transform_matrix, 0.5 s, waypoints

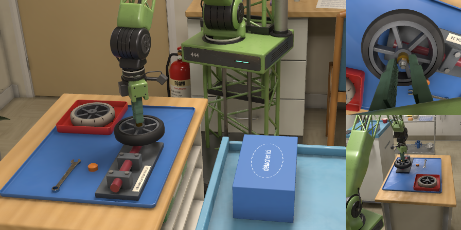R 825 105 849, 0 0 -100, 65 76 0, 20. Base. Camera 2039 1010 1600, -75 -49 -44, -52 85 -6
matrix: -0.756 0.655 0.002 0.825 0.655 0.756 0.001 0.105 -0.001 0.002 -1.000 0.849; gripper: 0.020
base: 0.000 0.000 0.000

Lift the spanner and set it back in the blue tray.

matrix: -0.771 0.637 0.002 0.825 0.637 0.771 0.001 0.105 -0.001 0.002 -1.000 0.849; gripper: 0.010
